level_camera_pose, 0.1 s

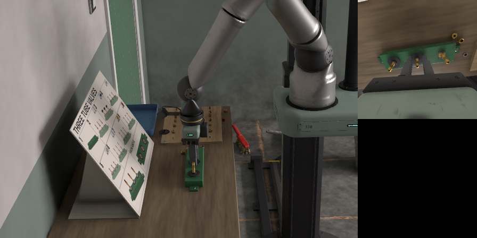R -5 853 1550, 0 100 0, 12 0 99, 25. Base. Camera 893, -2 42 91, 100 6 0
R499713638500600500512500599025 B500500500

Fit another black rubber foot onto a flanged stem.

R499712638500600500512500599025
